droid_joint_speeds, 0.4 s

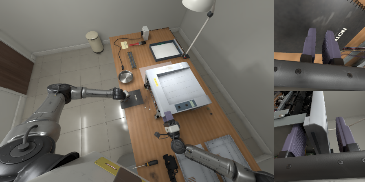R joints 48 51 -109 125 -71 -54 26, 380 -104 242, 78 63 1, -1 0 100, 54. L joints 40 49 -83 103 37 -52 -55, 433 218 53, 29 -18 -94, 80 -49 34, 15. Torso joints 461. Base. Head 24 66. Camera 214 24 827, 37 17 -91, 41 -91 0

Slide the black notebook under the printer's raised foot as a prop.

[0.00, 0.00, 0.00, 0.00, 0.00, 0.00, 0.00, 0.43, -0.03, -0.03, -0.01, -0.08, -0.03, 0.06, -0.01, 0.84, 0.000, 0.000, 0.000, 0.000, 0.00, 0.00]
